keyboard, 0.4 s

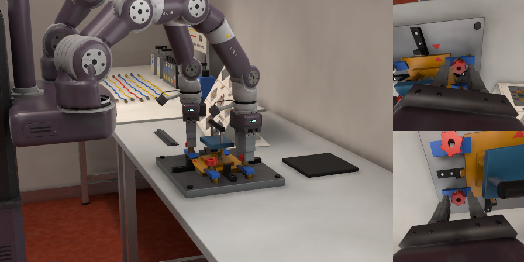R 128 510 1668, 0 100 1, -38 -1 92, 42. L -23 510 1812, 0 100 0, -4 0 100, 42. Base. Camera 592, 0 26 97, 100 1 0

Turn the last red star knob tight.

R> q49 l1 L> q50
